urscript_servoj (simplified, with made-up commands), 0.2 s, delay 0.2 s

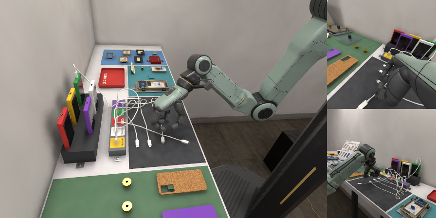R joints -40 6 120 24 -91 3, 364 403 47, -29 21 -93, 61 79 -1, 7, tips 22 37 128, 24 76 130, 8 53 90, -13 49 79. Torso joints 623. Base. Camera 108 832 532, 44 -66 -61, -79 -61 9
servoj([-0.7030, 0.1115, 2.0915, 0.4173, -1.5969, 0.0536])
rq_move(238)
set_thumb([0.022, 0.037, 0.128])
set_index([0.024, 0.076, 0.130])
set_middle([0.008, 0.053, 0.090])
set_ring([-0.013, 0.049, 0.079])
set_torso([0.623])
set_base([0.000, 0.000, 0.0000])

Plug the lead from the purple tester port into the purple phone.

servoj([-0.6600, 0.1869, 2.0121, 0.6475, -1.8025, -0.3492])
set_thumb([0.022, 0.037, 0.129])
set_ring([-0.013, 0.049, 0.080])
set_base([0.000, 0.000, 0.0002])
